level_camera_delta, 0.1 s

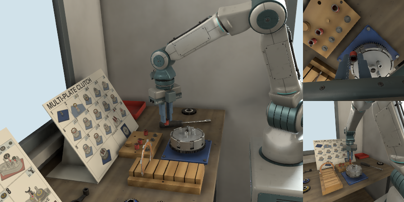R 29 457 1025, 1 100 1, 86 -1 51, 16. Base. Camera 1402, -2 35 94, 100 6 0

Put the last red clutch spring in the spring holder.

R443519521500500500494 B500500500
